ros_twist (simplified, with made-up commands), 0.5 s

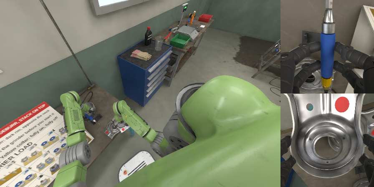R 429 -89 93, 16 8 -98, -5 100 7, 110, tips 19 -63 147, 18 63 147, -18 63 148, -18 -63 147. L 579 108 136, 0 0 -100, -42 91 0, 16, tips 19 16 146, 18 -16 146, -18 -16 146, -18 16 146. Base. Camera 93 -44 850, 49 -35 -80, -57 -82 0

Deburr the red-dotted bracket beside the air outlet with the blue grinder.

right_twist: {linear: {x: 0.197, y: -0.062, z: -0.057}, angular: {x: -0.14, y: 0.21, z: 0.40}}
right_gripper: {position: 0.095}
right_thumb: {thumb_x: 0.000, thumb_y: 0.000, thumb_z: 0.000}
right_index: {index_x: 0.000, index_y: 0.000, index_z: 0.000}
right_middle: {middle_x: 0.000, middle_y: 0.000, middle_z: 0.000}
right_ring: {ring_x: 0.000, ring_y: 0.002, ring_z: 0.000}
left_twist: {linear: {x: 0.001, y: 0.001, z: -0.001}, angular: {x: 0.00, y: 0.00, z: 0.00}}
left_gripper: {position: 0.001}
left_thumb: {thumb_x: 0.000, thumb_y: 0.000, thumb_z: 0.000}
left_index: {index_x: 0.000, index_y: 0.000, index_z: 0.000}
left_middle: {middle_x: 0.000, middle_y: 0.000, middle_z: 0.000}
left_ring: {ring_x: 0.000, ring_y: 0.000, ring_z: 0.000}
cmd_vel: {linear: {x: 0.000, y: 0.000}, angular: {z: 0.000}}
